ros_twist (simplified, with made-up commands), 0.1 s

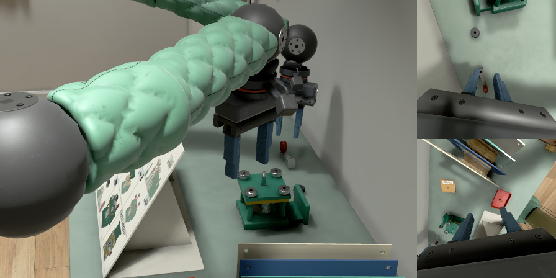R 789 -110 312, 0 0 -100, -77 -64 0, 58. L 959 404 100, -8 -20 -98, -94 35 1, 31. Camera 647 -1041 845, 8 88 -46, 100 -7 2

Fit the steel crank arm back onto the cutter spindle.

right_twist: {linear: {x: 0.000, y: -0.001, z: 0.000}, angular: {x: 0.00, y: 0.00, z: 0.00}}
right_gripper: {position: 0.058}
left_twist: {linear: {x: 0.035, y: 0.037, z: -0.027}, angular: {x: 0.01, y: 0.05, z: 0.94}}
left_gripper: {position: 0.031}
